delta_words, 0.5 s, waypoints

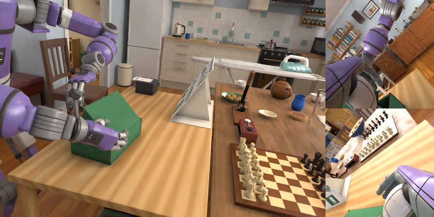R -112 335 651, 13 25 96, 88 43 -23, 47, tips 15 16 125, 21 78 125, 4 78 125, -12 79 122. L -261 319 748, 12 87 -48, 14 46 88, 47, tips 15 -16 125, 21 -78 126, 4 -78 125, -13 -79 122. Base. Camera 1230, 4 36 93, 99 -11 0

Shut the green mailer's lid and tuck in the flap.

R left 2 down 9 away 1 tipaway 0 close 1t501500500i500500500r500500500 L right 26 down 30 near 8 tipaway 0 open 1t500500500i500500500m500500501r500500500 B500500500
